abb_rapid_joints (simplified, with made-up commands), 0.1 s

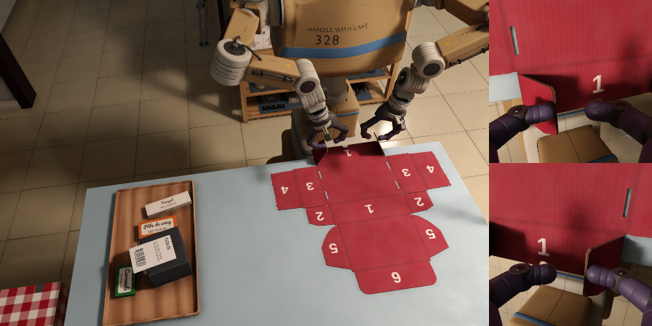R joints 98 23 -111 119 -52 -4 -88, 315 -85 70, 0 32 -95, 1 -95 -32, 26, tips 0 -20 130, 0 22 132. L joints 101 16 -114 116 -48 -4 -83, 314 52 70, 1 -32 -95, 0 -95 32, 26, tips 0 21 130, 0 -22 131. Torso joints 491. Base. Camera 1178 -392 1054, -65 2 -76, 11 99 -7
T_ROB_R: MoveAbsJ [98.4,23.4,-111.1,118.7,-51.9,-4.1,-88.1], v10, fine, tool0;
T_ROB_R: g_MoveTo 26.0;
T_ROB_R: Set_thumb [0.0,-20.4,129.8];
T_ROB_R: Set_index [0.0,22.2,131.9];
T_ROB_L: MoveAbsJ [100.8,15.9,-114.2,115.9,-47.9,-3.9,-82.8], v10, fine, tool0;
T_ROB_L: g_MoveTo 26.4;
T_ROB_L: Set_thumb [0.0,20.9,130.4];
T_ROB_L: Set_index [0.0,-22.1,131.0];
Set_torso [490.5];
Set_base [0.0,0.0,0.0];

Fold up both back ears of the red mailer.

T_ROB_R: MoveAbsJ [107.2,24.3,-116.1,117.5,-54.0,3.6,-88.8], v400, fine, tool0;
T_ROB_R: g_MoveTo 24.2;
T_ROB_R: Set_thumb [0.0,-20.3,129.8];
T_ROB_R: Set_index [0.0,21.1,131.0];
T_ROB_L: MoveAbsJ [106.6,17.8,-115.1,115.0,-53.5,3.4,-83.9], v300, fine, tool0;
T_ROB_L: g_MoveTo 24.3;
T_ROB_L: Set_thumb [0.0,20.0,129.7];
T_ROB_L: Set_index [0.0,-20.0,131.0];
Set_base [0.2,0.2,0.0];
